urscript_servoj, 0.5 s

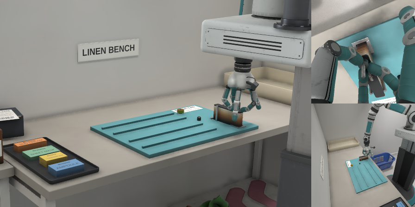R joints 52 60 106 1 14 -54, 347 -361 74, 0 0 -100, 100 3 0, 13, tips 0 -14 132, 89 -29 145, 9 13 133, -8 12 133, -96 -31 142. Torso joints 860. Camera -512 1264 596, 59 -77 -27, -79 -61 3
servoj([0.9001, 1.0510, 1.8468, 0.0114, 0.2465, -0.9402])
rq_move(234)
set_thumb([0.000, -0.014, 0.132])
set_index([0.089, -0.029, 0.145])
set_middle([0.009, 0.013, 0.133])
set_ring([-0.008, 0.012, 0.133])
set_little([-0.096, -0.031, 0.142])
set_torso([0.860])

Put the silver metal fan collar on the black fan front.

servoj([0.9013, 0.9974, 1.8783, 0.0106, 0.2689, -0.9405])
rq_move(223)
set_thumb([0.000, -0.018, 0.133])
set_index([0.093, -0.030, 0.143])
set_middle([0.011, 0.016, 0.133])
set_ring([-0.011, 0.016, 0.133])
set_little([-0.097, -0.032, 0.142])
